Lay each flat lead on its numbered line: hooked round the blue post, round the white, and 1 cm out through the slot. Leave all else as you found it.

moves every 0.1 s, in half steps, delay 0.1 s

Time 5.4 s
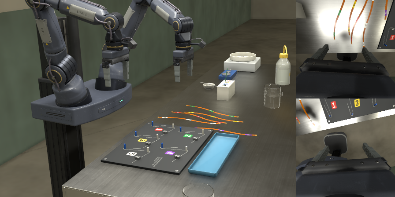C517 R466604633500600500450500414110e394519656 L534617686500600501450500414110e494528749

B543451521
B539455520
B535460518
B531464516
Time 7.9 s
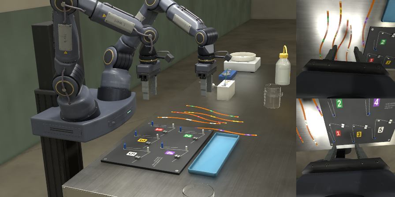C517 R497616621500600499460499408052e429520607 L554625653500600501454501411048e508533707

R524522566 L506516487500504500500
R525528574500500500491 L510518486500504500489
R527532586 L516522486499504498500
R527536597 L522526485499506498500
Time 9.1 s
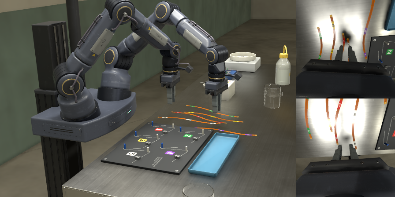C517 R520641677499600499462499408024e473535636 L563642646500600500443500418016e518546698

R514520520 L503514508
R505508509 L499504504
R501500502502498499500 L499500503
L498498501
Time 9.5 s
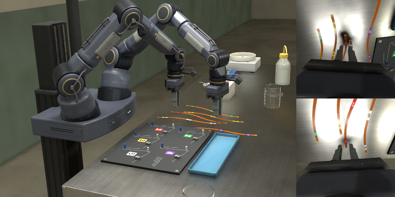C517 R524646683500600499462499408024e478540642 L564646648500600500441500419016e519547698

hold
hold
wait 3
R497498499 L496496499
hold
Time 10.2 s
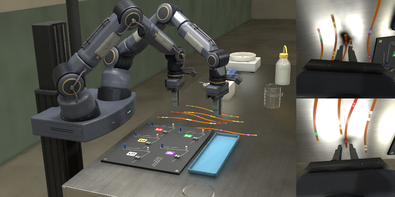C517 R524646683500600500462500407024e478540641 L564646648500600500441500419016e519547698

L498498501500502500500
hold
hold
R486510503 L492510501499500498503
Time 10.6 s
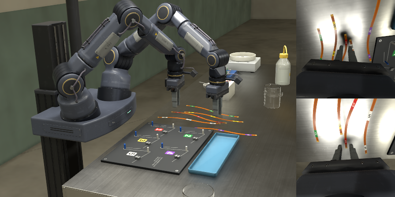C517 R524646683500600500462500407024e478540641 L564646648500600500441500420016e519547698

R475520507 L485520505499502498505
R474526510 L485526505500504500500
R479526508 L488526507
R486524503 L492524503500502500500
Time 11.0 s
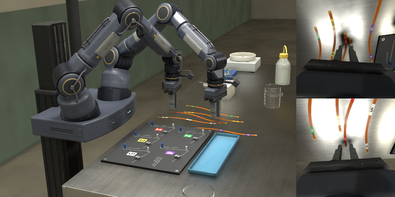C517 R520650684500600500462500407024e478540643 L562650649500600500439500420021e519547698

R492520501 L496518501
L498510501
hold
hold
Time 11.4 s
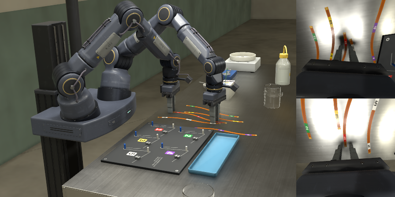C517 R519653685500600500462500407024e478541644 L561653649500600500439500421021e520548698

R498502501 L498502501
R498500501500500500476 L496500501500500500479
hold
hold
hold
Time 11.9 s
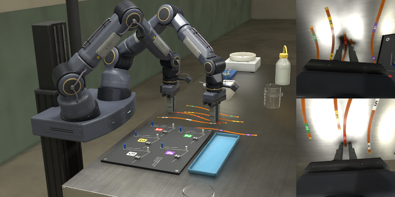C517 R519653685500600500462500407010e478541644 L561653649500600500439500421021e520548698

hold
L497500499
hold
hold
hold
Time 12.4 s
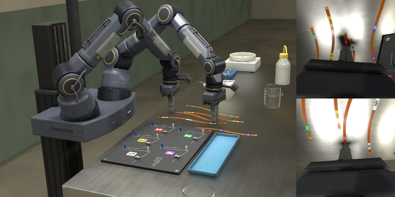C517 R519653685500600500462500407000e478541644 L561653649500600500439500421000e520548698

R497480497 L498480501
R494460496500498500500 L497462499500498500500
R488454491500494500500 L495456498500494500500
R478460480500488500500 L493462498500488500500
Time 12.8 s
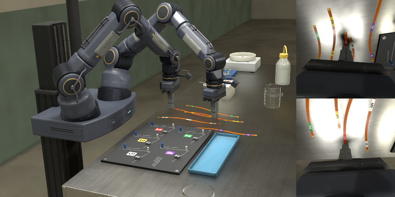C517 R518648684500600500464500407000e476539643 L561648649500600500440500420000e519547699

R464464466500480500500e471472455 L491464499500478500500
R452466450500474500500e464468443 L484468497500470500500
R439472433500466500500e454466434 L476474498500462500500
R433480420500458500500e449470429 L470482500500456500500
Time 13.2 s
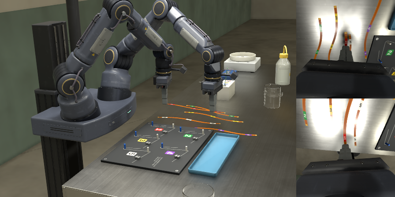C517 R512641677500600500476500403000e469532634 L559642649500600500452500412000e515542700

R429488411498452501500e443474425 L463488503500450500500
R431492404498452501500 L455492506500448500500
R433496399500448500500 L447494507500444500500
R438498395500448500500 L441496507500442500500
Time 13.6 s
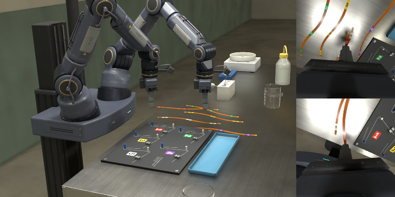C517 R495638656501600500515500401000e456526618 L550639650500600500492500400000e509537699

R443498391499446503500 L433498508500440500500
R447500390499442503500 L424500507501440502500
R455502389498442501500 L414502504499438503500
R458504385498438501500 L403506502500434500500
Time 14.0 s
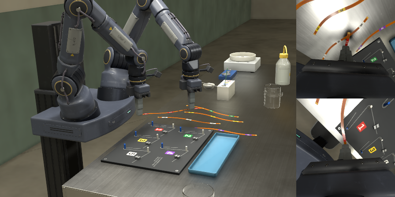C517 R483638631500600500554500416000e439523604 L535639651500600500537500407000e499531698

R466506389500436500500 L393508499500432500500
R473510391500436500500 L387508494500432500500
R479510403498442501500 L393508492501438502500
R486508420497450499500 L403508491501446502500
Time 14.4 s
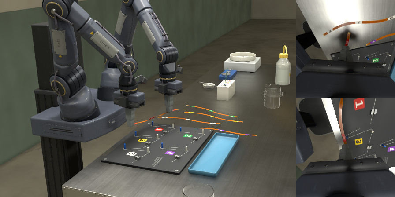C517 R476640607500600501587500450000e425524597 L512641650500600500577500437000e484525694

R493504447497464499500 L429506492500462500500
R497502469498478501500 L454504496500476500500
R500500487498490501500 L478502499498488501500
hold
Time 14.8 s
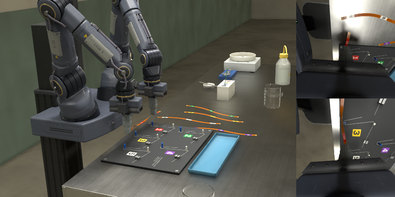C517 R475641597500600500596500471000e422525595 L499642648500600500590500457000e472524691

hold
hold
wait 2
R501498504
R502498506
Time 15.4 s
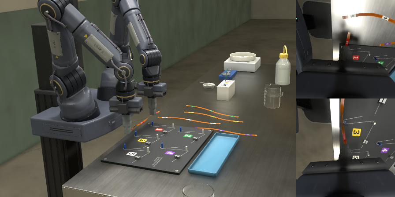C517 R475641596500600500596500472000e422525595 L498642648500600500591500459000e472523691

hold
hold
hold
L502500506
L503500508
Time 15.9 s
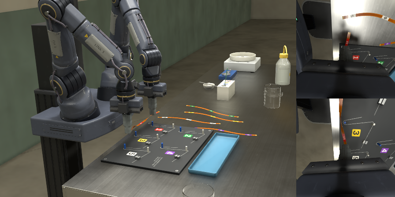C517 R475641597500600500596500472000e422525595 L498642648500600500591500459000e472523691

hold
hold
L499498503
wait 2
L500500506
L502500510
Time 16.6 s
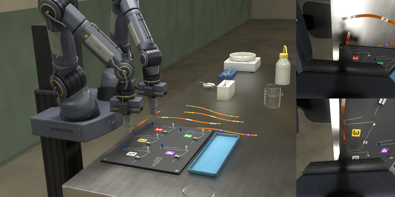C517 R475641597500600500596500472000e422525595 L498642648500600500591500459000e472523691

hold
hold
hold
R499510503500498500500 L501518504506500498500
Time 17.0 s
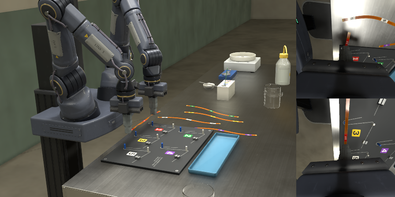C517 R475641597500600500596500472000e422525595 L499643649500600499591500459000e472523692

R503518501500496500500 L501534504511500496500
R514514497500490500500 L504538501511502496500
R525504493500482500500 L508528497509506495500
R538504488500476500500 L513516495507518495500
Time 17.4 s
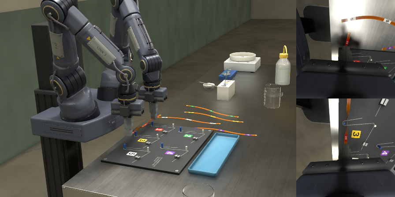C517 R476644597500600500597500474000e425526593 L499647649502600505591500459000e472527685

R550510484500474500500 L515506495503530497500
R555508486499474498500 L515500495502536499500
R554502491497474499500 L512498493502540499500
R569492496497470499500 L512498491499546498500
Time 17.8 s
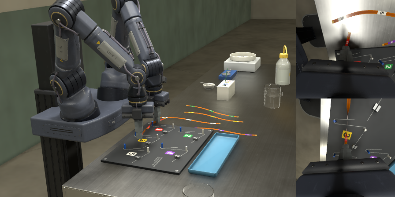C517 R487646593500600501600500494000e433531588 L502651647505600508581500442000e473529682

R584484501500468500500 L513500489499550498500
R591480511500468500500 L513498489500552500500
R593478521500468500500 L510498488497552499500
R589480534499468498500 L509498488492550496500
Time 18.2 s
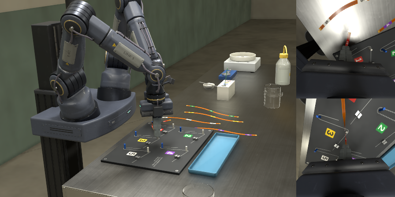C517 R504643593500600500598500518000e443536585 L505651645508599506554500416000e478529683

R586482543499468498500 L506498487490552495500
R581488553497468499500 L505498485488554496500
R576494562497466499500 L505498485484552497500
R571496572499466498500 L505498490482542498500
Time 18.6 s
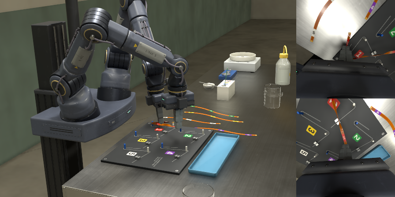C517 R523640602500600500591500541000e457543586 L506650641511599495517493402000e482528686

R563496579500464500500 L504496492480532499500
R546498575500466500500 L503498497480516499500
R535500568499468498500 L504498499483506500500
R526506552499470498500 L504496499484502502500
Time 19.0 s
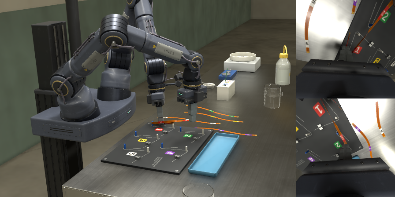C517 R536640618499600500577501564000e470549592 L506650639508598480493480402000e489528693

R517516534501474497500 L504498501484500502500
R511528519501482497500 L504498501486498503500
R508534505499490498500e518526496 L504498501489498504500
R504534494500498500500 L504498501491498503500
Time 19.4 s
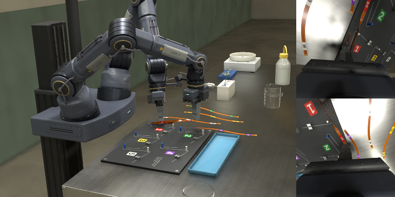C517 R540643626500600500564500577000e476553596 L506650639505595469492470405000e494528697

R498528484502506499500 L504498501495498504500
R492518471499520498500 L504498499499500503500
R487508464499534498500 L504498499499502503500
R481494460499544498500 L504498499499506503500
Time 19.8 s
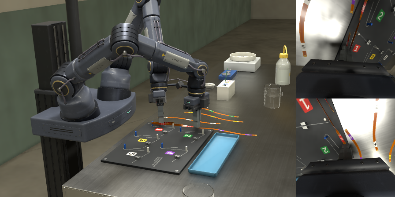C517 R540649624499600500567500574000e477556594 L506650639502594466492466406000e498529700

R477484461499546498500 L505498496501508502500
R473478467499546498500 L505498496501510502500
R470476470500546500500 L503500497499512503500
R469478473500544500500 L504500499498514501500
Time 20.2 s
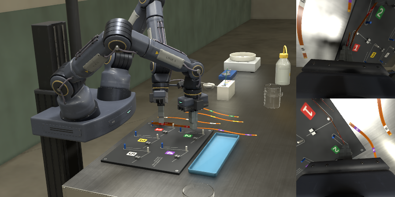C517 R535647616500600500587500549000e471551591 L506650638497594466486466407000e502531703

R465482474500546500500 L505498496500514500500
R462490478500548500500 L505498496500514500500
R461496480500548500500 L505498496500516500500e526516514
R459504481498548501500 L505498496500514500500
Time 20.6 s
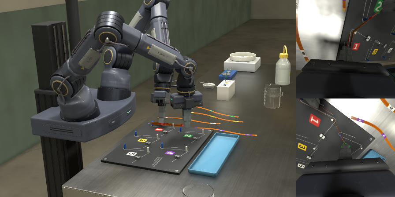C517 R530644612500600500597500523000e465545591 L506650638492594467477466409000e507533705

R460510485498548501500 L505498496497512499500
R458512490500548500500 L505498496497510499500
R453514494500550500500 L503498497499508498500
R449510501500554500500 L503498497499506498500
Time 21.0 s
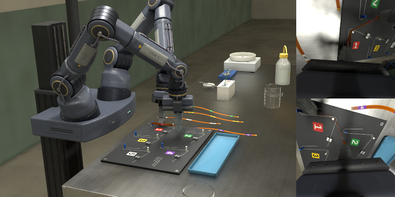C517 R521646608500600500599500483000e460540591 L506650638487594468466466412000e511536707

R446504509500558500500
R449500517501548502500 L506498500499500498500
R452500520499536503500
R469500514498520501500
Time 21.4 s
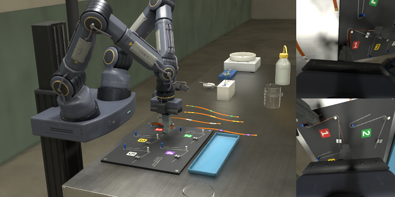C517 R510647610501600500585500447000e455535594 L506650637486594469463466414000e512536708

R486498507500508500500
R494498502
hold
hold
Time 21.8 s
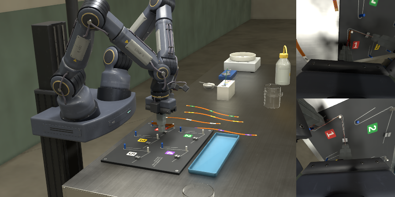C517 R506647612501600500579500439000e453533596 L506650637486594469463466414000e512536708

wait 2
R497500499 L504498499
R497502497 L502498499
R496508495
R497512497
R497516497
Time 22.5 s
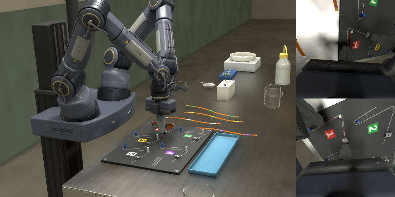C517 R506648612501600500579500439000e453533596 L506650637486594469463466414000e512536707

R495514498
R495510498
hold
R500502500 L499498498
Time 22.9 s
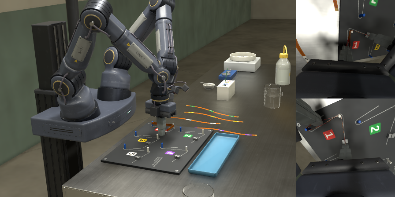C517 R506651612501600501579500439000e455534595 L506650638486594469463466414000e512536707

R501500504 L497498499
R501500504
L498498501
hold
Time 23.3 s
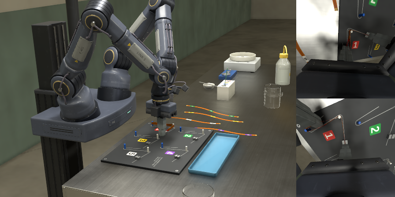C517 R506651612500600500579500439000e456535596 L505650637487594469463466414000e511536707

hold
R499498503500500500510 L498498501500500500510
L498498501500500500508
hold
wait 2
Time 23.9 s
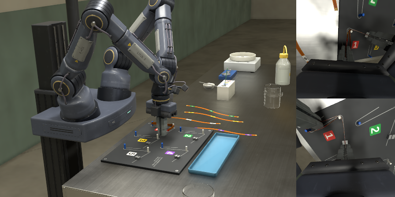C517 R506651612500600500579500439010e456535596 L505650637487594469463466414006e511536707

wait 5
R498500501
hold
hold
R499482503 L503484508
R501464504500502500500 L508468516
R509458512500508500500 L517464528500502500500
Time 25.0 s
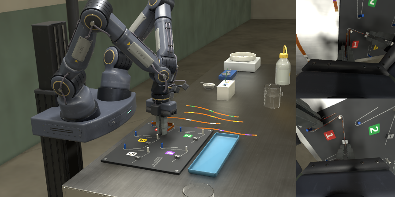C517 R506649612500600500579500439010e455534596 L506648638487594469463466413006e511535708

R513464519500516500500 L526468535
R522470524500522500500 L539472548504504499500
R527476526500528500503 L549478559508506497505
R524484525498534501500 L561486569511506494500
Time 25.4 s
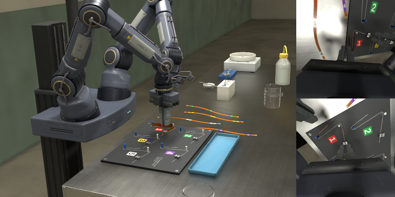C517 R510641616500600500570500429010e453531599 L513641647487595471461468414006e510532719

R520492527500538500508 L575492577512506493511
R508498529500538500500 L586498573514506493500
R498498535500536500512 L594500564516506492507
R489498545500532500500 L594500547516506492500
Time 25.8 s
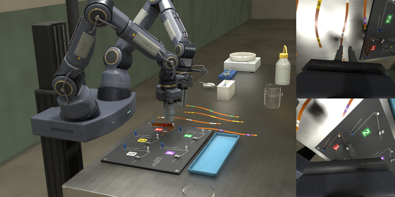C517 R514640622500600500551500414018e456531603 L528640661490597479456476413017e510532728

R484498555499532498500 L595500533516506492500
R486500571499532498500 L596498518514506491500
R490498584500530500500 L591498505514504491500
R500500600500532500500 L584500491512504491500
